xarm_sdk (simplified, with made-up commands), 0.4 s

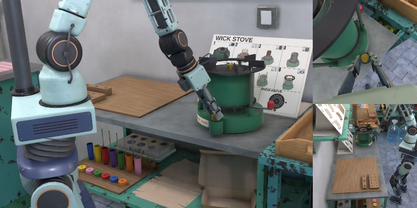R 503 -11 949, 49 2 -87, 7 -100 1, 30. Base. Camera -43 -1182 1408, 27 91 -31, 95 -30 -5
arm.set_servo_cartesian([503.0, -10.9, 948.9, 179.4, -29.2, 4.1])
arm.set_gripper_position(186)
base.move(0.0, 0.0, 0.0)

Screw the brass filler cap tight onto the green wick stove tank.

arm.set_servo_cartesian([498.1, -6.8, 948.9, 179.8, -28.9, -4.6])
arm.set_gripper_position(270)
base.move(-0.1, 0.0, 0.0)
